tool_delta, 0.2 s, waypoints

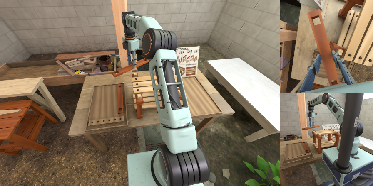R -58 445 675, 0 100 0, 63 -1 -78, 43. Base. Camera 1459, 0 75 66, 100 0 0

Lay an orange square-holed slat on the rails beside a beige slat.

R534523489500500518491
